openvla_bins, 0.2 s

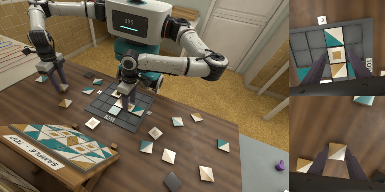R -452 -56 733, -9 70 71, 15 -69 70, 47. L -75 46 675, -9 70 71, -41 63 -66, 62. Base. Camera 555, 9 -70 -71

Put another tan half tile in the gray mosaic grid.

142 120 118 127 131 131 74 142 123 121 129 121 121 123 128 128 128
